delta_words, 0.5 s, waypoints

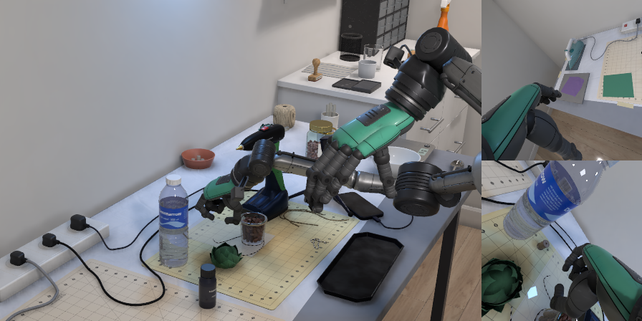R -22 770 1516, 8 97 24, -93 -1 37, 14, tips 18 27 106, 17 67 108, 6 43 74, -10 40 66, -22 39 59. L 167 420 923, 0 100 0, 96 0 26, 96, tips 15 12 123, 21 -106 124, 4 -106 125, -13 -107 122, -28 -104 102. Camera 831, 1 38 93, 100 -3 0

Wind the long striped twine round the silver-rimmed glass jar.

R right 46 up 69 near 1 tipaway 0 close 1t500501500i500499500m500500499r500500500l500500500 L up 1
